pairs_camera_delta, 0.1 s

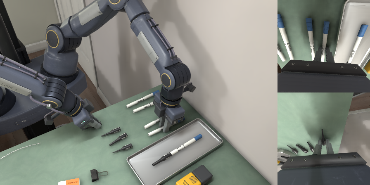R -152 109 908, 43 48 76, -44 -62 64, 14. L 90 119 899, -8 75 66, 49 61 -62, 14. Camera 728, -1 -72 -70

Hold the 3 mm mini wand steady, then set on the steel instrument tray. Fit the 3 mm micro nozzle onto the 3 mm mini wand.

R: position x=+0 y=+0 z=+0 rotation rx=+0.0 ry=+0.1 rz=+0.0 grip=-14 | L: position x=+0 y=+0 z=+0 rotation rx=+0.0 ry=+0.1 rz=-0.1 grip=-14
